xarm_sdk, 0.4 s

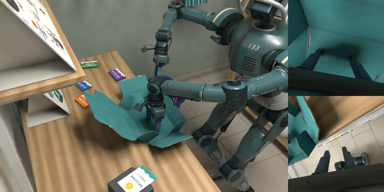R 422 -225 915, 31 33 -89, -23 -88 -41, 34. L 568 22 876, 8 0 -100, -4 -100 0, 80. Base. Camera 996 893 1840, -31 -70 -64, -91 42 -2
right.set_servo_cartesian([421.9, -224.8, 915.4, -155.5, -11.2, -19.8])
right.set_gripper_position(266)
left.set_servo_cartesian([568.3, 22.3, 875.8, -179.9, -4.7, -2.2])
left.set_gripper_position(617)
base.move(0.0, 0.0, 0.0)

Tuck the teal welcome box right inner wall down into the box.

right.set_servo_cartesian([439.7, -275.1, 935.9, -166.8, -16.8, -11.8])
right.set_gripper_position(444)
left.set_servo_cartesian([578.0, 23.8, 918.0, -178.6, -5.4, -1.2])
left.set_gripper_position(850)
base.move(0.1, 0.1, 0.0)
